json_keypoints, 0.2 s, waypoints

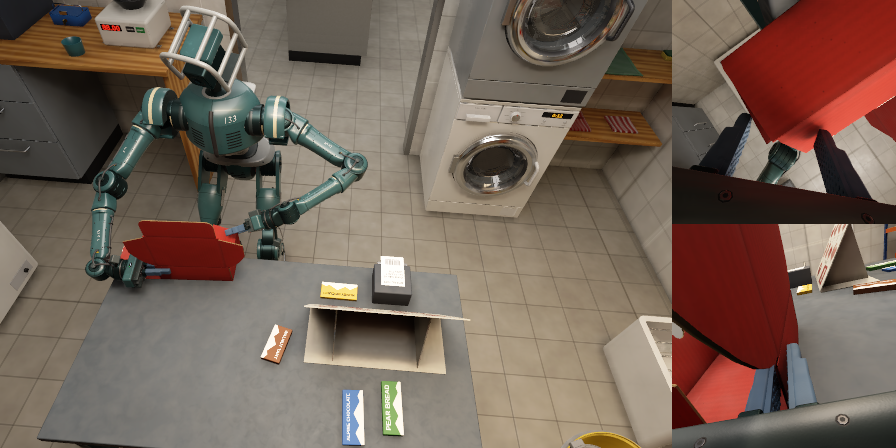R 572 -85 58, -13 99 -5, 99 13 1, 8. L 418 100 82, 17 -91 -37, 68 -17 72, 61. Base. Camera 1287 453 1194, -64 0 -76, -6 100 4
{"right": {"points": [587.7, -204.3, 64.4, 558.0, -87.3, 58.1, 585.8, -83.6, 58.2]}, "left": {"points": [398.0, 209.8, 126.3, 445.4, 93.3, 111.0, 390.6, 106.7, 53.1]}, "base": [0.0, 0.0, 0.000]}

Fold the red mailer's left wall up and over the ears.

{"right": {"points": [586.9, -201.5, 61.1, 558.1, -84.6, 53.5, 582.1, -81.2, 53.5]}, "left": {"points": [418.5, 190.2, 145.8, 452.3, 76.9, 100.8, 396.1, 107.8, 52.4]}, "base": [0.2, 0.1, 0.000]}
